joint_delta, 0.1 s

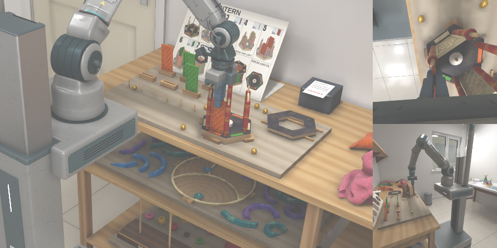R joints -9 45 -57 120 54 47 8, 411 -249 144, 0 0 -100, 100 0 0, 4. Torso joints 586. Base. Camera -1044 -1118 1027, 72 49 -50, 58 -81 5

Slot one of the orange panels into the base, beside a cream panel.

R503502506503506494495496 B500500500
